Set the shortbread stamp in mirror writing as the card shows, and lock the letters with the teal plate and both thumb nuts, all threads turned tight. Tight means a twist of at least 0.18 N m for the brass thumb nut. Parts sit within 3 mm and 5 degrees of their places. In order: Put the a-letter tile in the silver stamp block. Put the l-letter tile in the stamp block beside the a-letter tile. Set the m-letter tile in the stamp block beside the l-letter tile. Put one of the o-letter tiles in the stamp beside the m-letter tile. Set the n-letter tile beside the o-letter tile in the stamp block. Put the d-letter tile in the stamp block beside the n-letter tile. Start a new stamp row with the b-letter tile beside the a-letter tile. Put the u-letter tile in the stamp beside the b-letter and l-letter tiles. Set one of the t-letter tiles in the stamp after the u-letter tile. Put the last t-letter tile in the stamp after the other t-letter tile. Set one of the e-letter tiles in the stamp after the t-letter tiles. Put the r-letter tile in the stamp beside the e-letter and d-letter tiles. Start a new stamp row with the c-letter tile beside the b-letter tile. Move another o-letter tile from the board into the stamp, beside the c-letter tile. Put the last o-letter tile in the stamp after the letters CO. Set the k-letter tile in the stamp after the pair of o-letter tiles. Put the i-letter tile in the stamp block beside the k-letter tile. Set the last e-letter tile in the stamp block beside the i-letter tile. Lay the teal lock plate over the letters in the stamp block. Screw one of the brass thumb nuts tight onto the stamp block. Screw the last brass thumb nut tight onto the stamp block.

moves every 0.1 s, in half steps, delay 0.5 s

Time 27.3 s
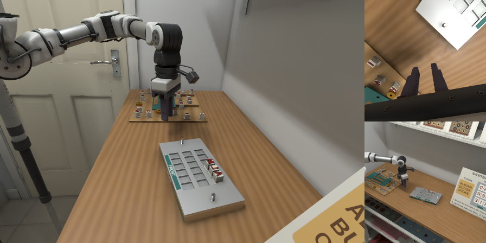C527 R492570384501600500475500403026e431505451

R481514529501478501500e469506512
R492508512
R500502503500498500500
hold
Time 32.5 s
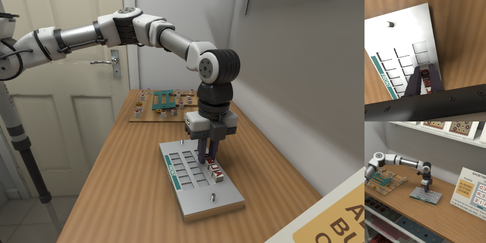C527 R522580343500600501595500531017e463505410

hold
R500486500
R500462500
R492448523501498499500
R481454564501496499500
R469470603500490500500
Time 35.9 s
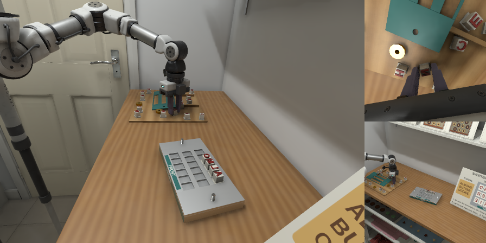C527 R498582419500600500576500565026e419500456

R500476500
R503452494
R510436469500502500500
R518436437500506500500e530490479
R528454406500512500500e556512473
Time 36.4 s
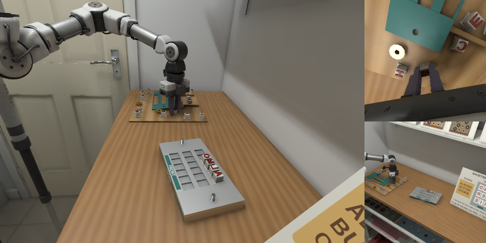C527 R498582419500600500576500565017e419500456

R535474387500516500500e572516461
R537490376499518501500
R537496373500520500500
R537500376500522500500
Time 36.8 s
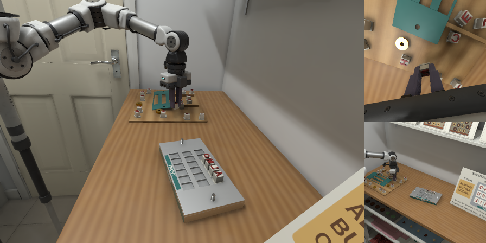C527 R499573415500600500576500565017e419496455

R538502377499522499500
R537504376499520499500
R537508379499520499500
R533512389500520500500
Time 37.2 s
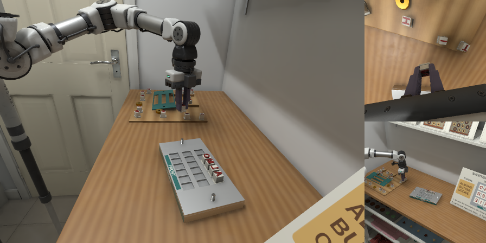C527 R506568393500600500583500556017e432497447

R528516406500518500500
R520516431500514500500
R513514454499510499500
R508508477
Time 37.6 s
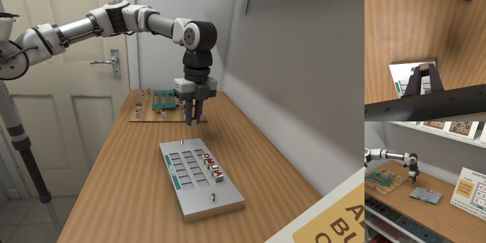C527 R514568367500600500590500543017e448499432

hold
hold
hold
R500500500
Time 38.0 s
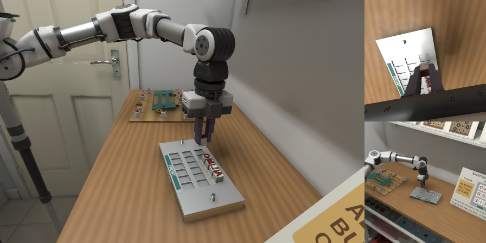C527 R520571350499600500595501532017e459502417

R500504500
R500516500
R500530500
R499532499
R499526499
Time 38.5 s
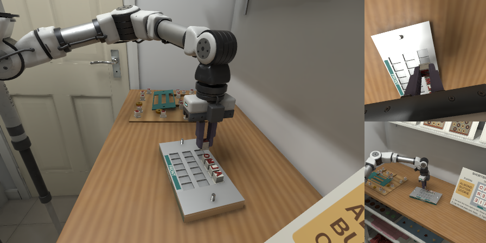C527 R520572348500600500595500531017e460503415

R500516500
R500512500
R500510500
R500512500
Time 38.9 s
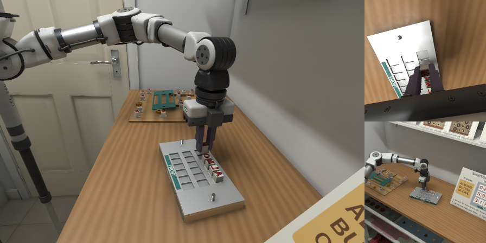C527 R520576348500600500595500531017e460505415

hold
hold
R500504500500500500510
R500504500500500500509
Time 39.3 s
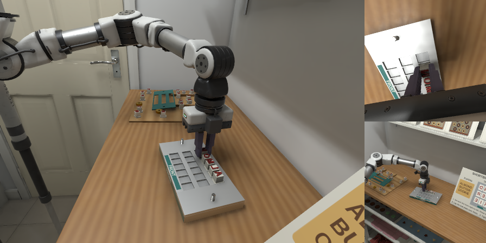C527 R520579348500600500595500531017e461507415

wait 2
R500496500
R500472500e497496503
R499450507500502500500e492484509
R493448548500508500500
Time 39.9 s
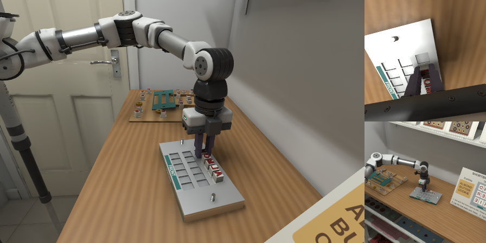C527 R520580348500600500595500531017e461507415

R487460592500514500500
R481478625500526500500
R480490632500540500500
R480498635500550500500
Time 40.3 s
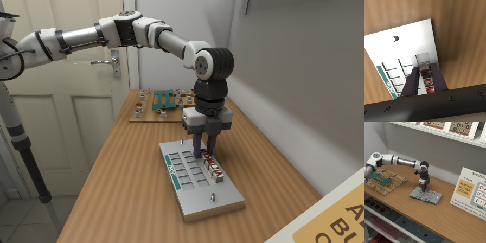C527 R520579348500600500595500531026e461507415

R480500635501556501500
R479500637501558501500
R479500637501558501500
R479500637501558501500
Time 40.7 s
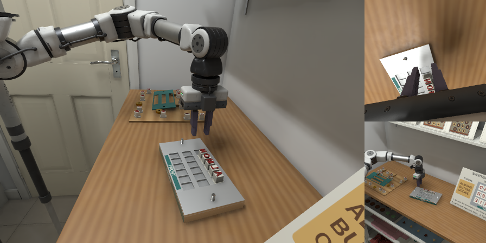C527 R518570364500600500598500521026e453503427

R480500635503560500500
R482500636501560499500
R482502636500558500500e441524543
R479502637501558501500e446528537
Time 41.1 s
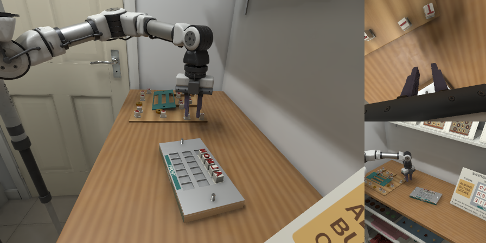C527 R513570391500600499599500484026e440504444

R480504635501560501500e450522530
R480504635503560500500
R482508634503558500500
R481514622500552500500
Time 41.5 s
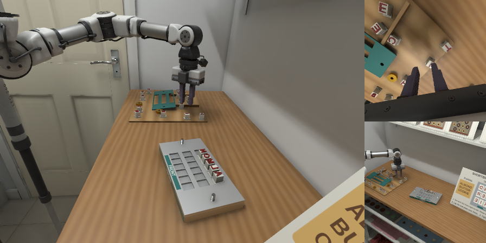C527 R509570418500600500584499445026e426507455

R484520605500544500500
R487520578501532501500
R493518551503520500500
R498512526501510499500
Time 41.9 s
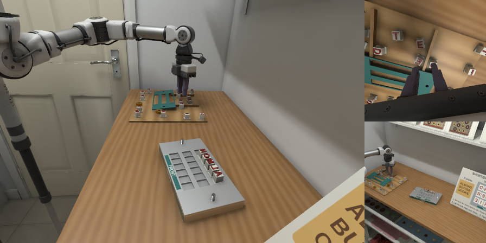C527 R505570446500600500555500416026e415512461

hold
hold
hold
R500512497
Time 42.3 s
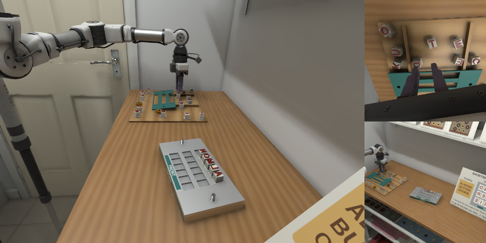C527 R501574468500600499527500404026e411515464

R500524497
R500528500
R500524500
R500516500
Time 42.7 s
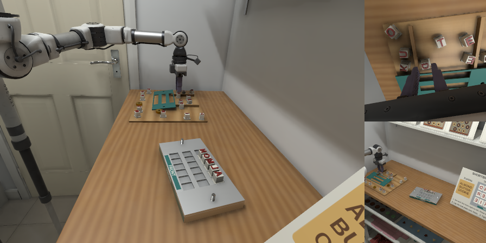C527 R501575471501600500522500403026e410516464

R500510500500500500474
hold
hold
hold
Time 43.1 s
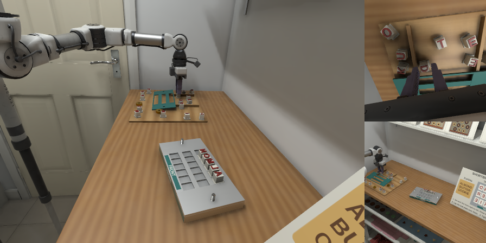C527 R501579471501600500522500403026e410518464

hold
hold
R500496500
R500474500
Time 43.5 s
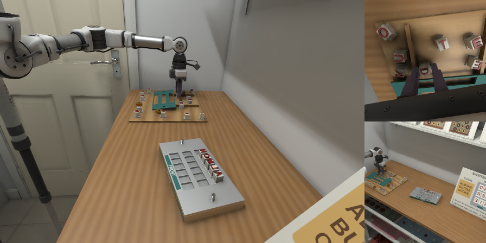C527 R501581471500600500522500403026e410519465

R501450493500502500500
R506434464500506500500
R509436429500512503500
R515456396500524503500
R517478376500534500500
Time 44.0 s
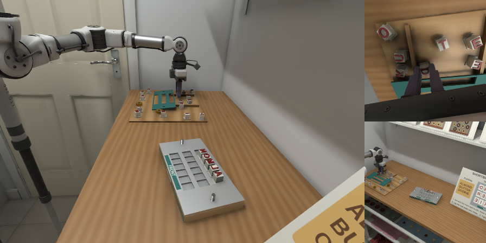C527 R501581471500600500522500403017e410519465

R518492366500544500500
R518494366500550500500
R520498368499552501500
R520500368499552501500
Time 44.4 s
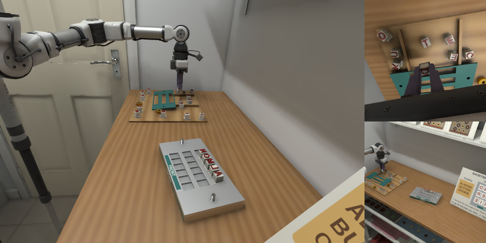C527 R502568461500600500517500401017e411513463

R518500366499552501500
R518500366499552499500
R518500366499552499500e565510457
R520500368500552500500
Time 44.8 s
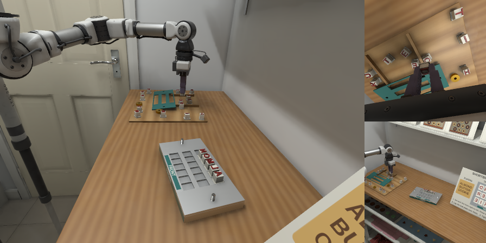C527 R506566435500600501485501401017e418510460

R520502368500554500500
R517504368500554500500
R517506368499552499500
R518506369499550499500
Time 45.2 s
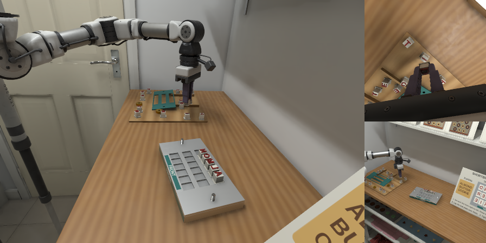C527 R510566408500600500450500413017e430510453

R519510381500546500500
R515514396500540500500
R510516425500528500500
R505514450499518499500
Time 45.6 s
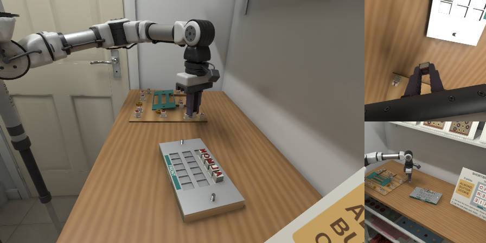C527 R514567381500600500422500438017e444512442

R503510476
hold
hold
hold
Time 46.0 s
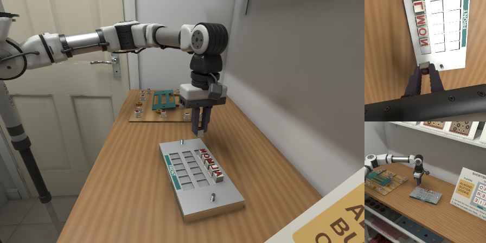C527 R518569358500600500407500464017e456513426

R500514500
R500528500500502500500
R497532500
R499524501
R500516500
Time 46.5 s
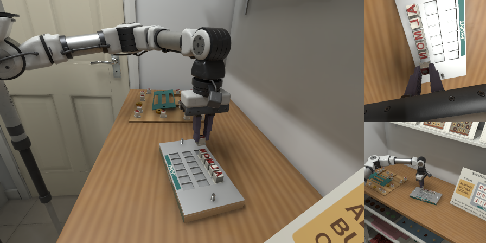C527 R518571353500600500405500469017e459514422

R500512500
R500512500
R500512500
hold
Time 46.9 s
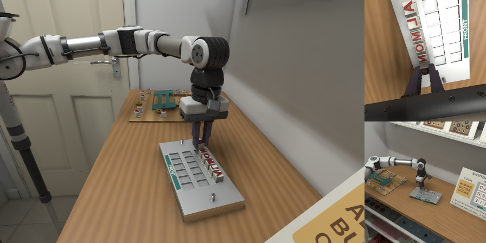C527 R518576353500600500405500470017e459517422

hold
R500502500501500501510
R500502500501500501509
hold
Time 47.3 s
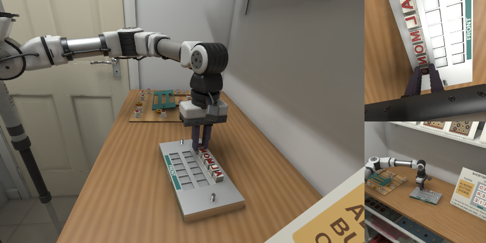C527 R518578354500600500405500470017e459518423

hold
R500496500
R500476500
R496454504
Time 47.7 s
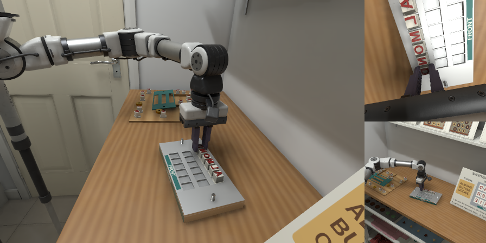C527 R518579354500600500405500470017e460518422

R474444528500506500500
R448446555500516500500
R429454576500530500500
R421462585500544500500e432490587
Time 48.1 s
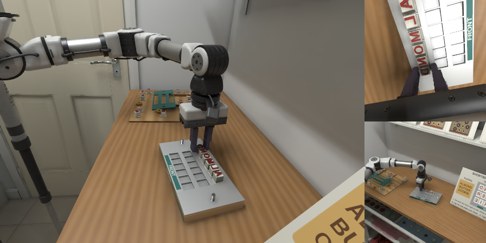C527 R518579353500600500405500470026e460518422

R415468588501552501500e422502592
R414472589501556501500e418504585
R414476589501558501500
R412484591500560503500
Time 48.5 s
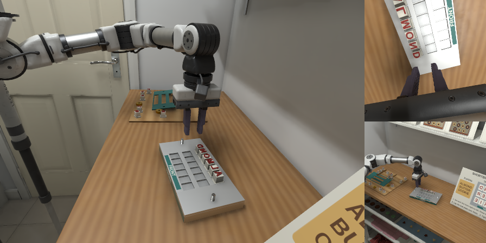C527 R511568360500600500403500477026e455513428

R411494592500560503500
R414510592501558501500
R421534585501558501500
R430556574501558501500
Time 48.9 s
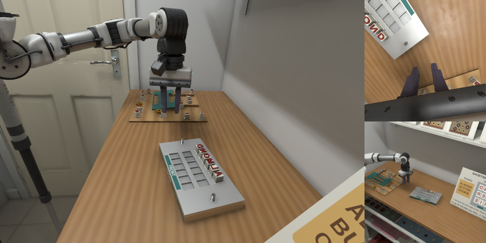C527 R494561378501600500401501513026e440512446

R438564563501556501500
R448560553501550501500
R462544541501538501500
R474528528501524501500
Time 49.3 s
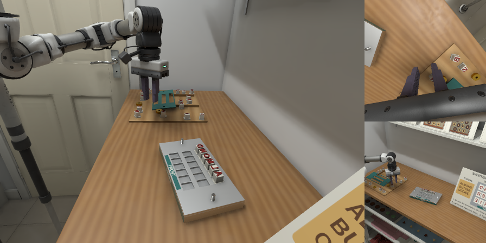C527 R477561396501600500414501551026e419516460

R486512515
R495504506
hold
hold
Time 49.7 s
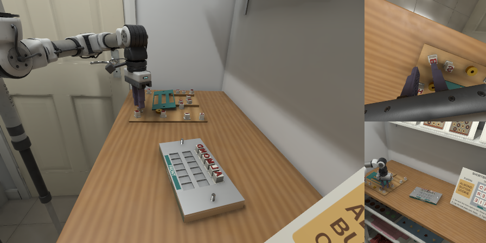C527 R465573408501600500439501579026e400527468

hold
R503512500500492500500
R503526500500484500500
R501532499500486500500
R500528500
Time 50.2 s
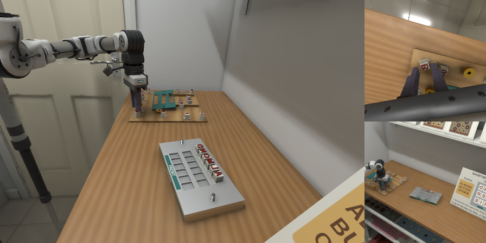C527 R462575410500600500445500583026e394529469

R500518500
R500512500500500500474
hold
hold
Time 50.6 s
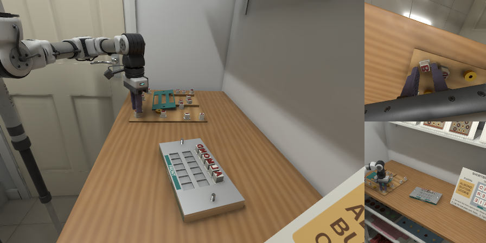C527 R463579410500600500439500579026e395530469

hold
R500496500
R500474500
R504450496
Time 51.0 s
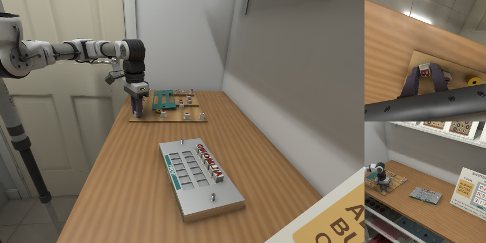C527 R463582410500600500438500579025e394532469

R519436471500494500500
R535438442500488500500e569428482
R554454413500478500500e602426467
R565474399500468500500e619444452
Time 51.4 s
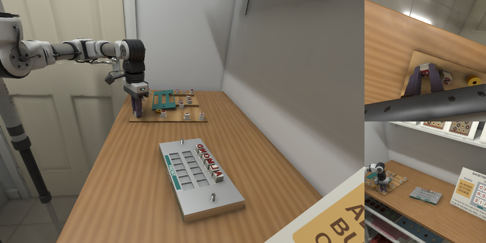C527 R463582410500600500438500579017e394532469

R570490387497458500500
R571496389499454499500
R570496387499452499500
R570498387499452499500
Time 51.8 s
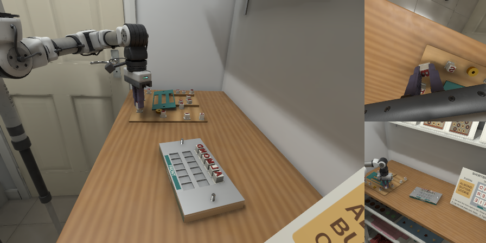C527 R467570403500600501434499575017e402523467

R570502387499452499500
R571502389499452499500
R570502390499452499500
R571502389499452499500
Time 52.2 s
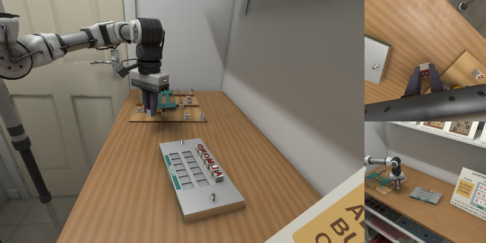C527 R482567381499600501415499553017e427514456

R571506389500452497500
R570510390500452497500
R563514400500454497500
R554516416499460499500
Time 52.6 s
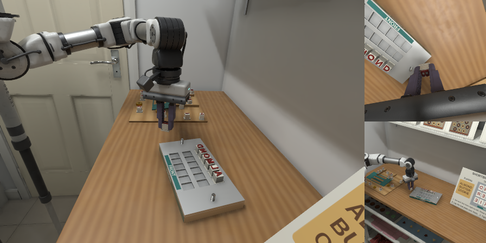C527 R496567358499600500402499521017e447510438

R542518441499472499500
R527518462499482499500
R514514483
hold
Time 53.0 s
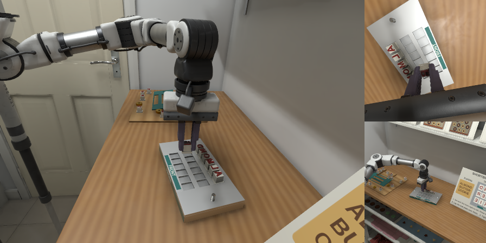C527 R510568336499600500401499488017e461510415

hold
R501500501
hold
R501508501
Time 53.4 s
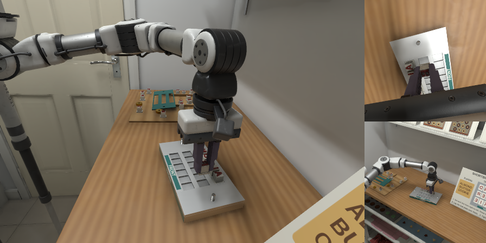C527 R518572325500600500405500470017e467512400

R501524501503498500500
R501532501
R500530500
R500520500
R500514500
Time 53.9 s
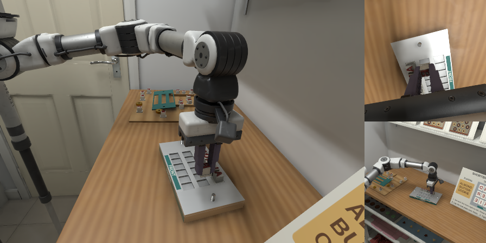C527 R518572324500600500405500470017e467512399

R500510500
R500512500
R500510500
hold
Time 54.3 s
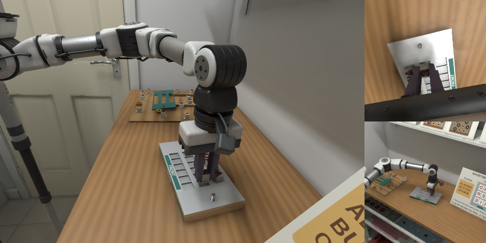C527 R518577324500600501405500469017e468515399

hold
R500502500501500501510
R500502500501500501509
R500502500500500500500
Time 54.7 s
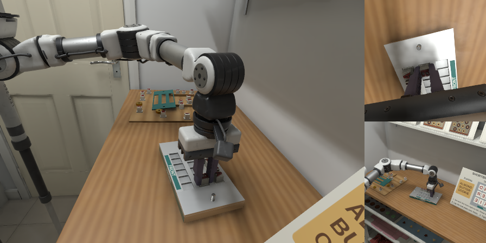C527 R518580325500600501405500469017e468516399

hold
hold
hold
R500486500
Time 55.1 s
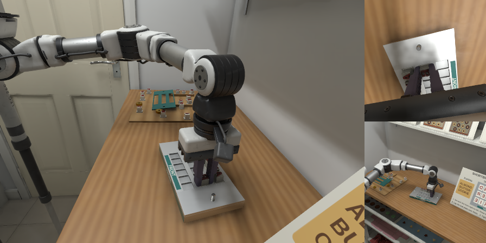C527 R518580325499600502405500469017e468516399

R500464500
R499448524
R496452565500496500500
R495468605500490500500
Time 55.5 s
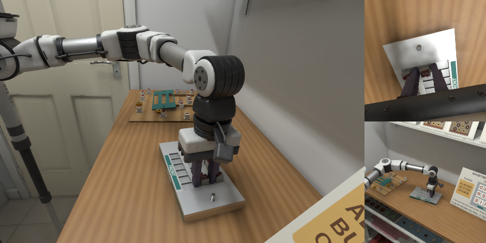C527 R518581325500600501405500469026e468516399

R494484623500484500500
R493494630500480500500
R492498632500474500500
R492498632500470500500e448500591
